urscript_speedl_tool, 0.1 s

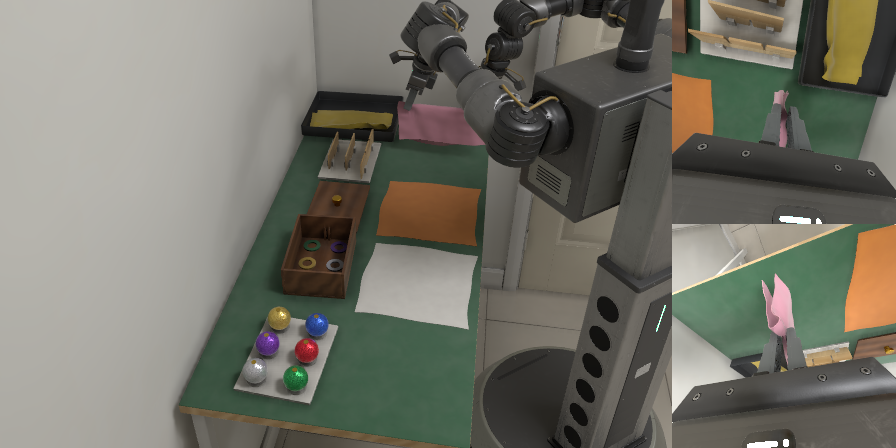R 347 958 1750, -28 95 13, -28 5 -96, 10. L 173 959 1800, -28 95 13, 28 -5 96, 10. Base. Camera 1120, -2 61 79, 100 4 0

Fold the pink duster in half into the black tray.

speedl(in_tool([0.000, 0.000, 0.000, 0.00, 0.00, 0.00]), a=5) # right
rq_move(240) # right
speedl(in_tool([0.000, 0.000, 0.000, 0.00, 0.00, 0.00]), a=5) # left
rq_move(241) # left
set_base([0.000, 0.000, 0.00])
